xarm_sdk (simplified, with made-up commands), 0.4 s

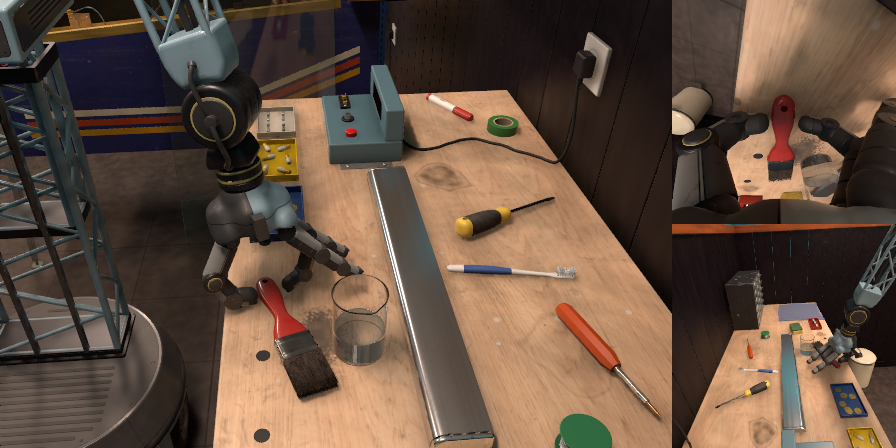R 422 580 9, 14 14 -98, -31 95 9, 36, tips 0 -31 158, 30 123 159, 0 28 160, -30 119 162. Camera 1086 622 610, -81 6 -59, 8 100 -1
arm.set_servo_cartesian([421.7, 579.6, 8.9, 174.5, 10.0, -163.0])
arm.set_gripper_position(200)
arm.move_thumb(0.0, -30.8, 157.6)
arm.move_index(30.3, 123.0, 158.6)
arm.move_middle(0.0, 28.4, 160.2)
arm.move_ring(-30.3, 119.2, 161.8)

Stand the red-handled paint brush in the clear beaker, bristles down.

arm.set_servo_cartesian([457.7, 590.7, 10.1, 175.2, 3.1, -159.5])
arm.set_gripper_position(201)
arm.move_thumb(0.0, -30.6, 157.7)
arm.move_index(30.3, 125.2, 156.4)
arm.move_middle(0.0, 28.5, 160.1)
arm.move_ring(-30.3, 125.2, 156.7)
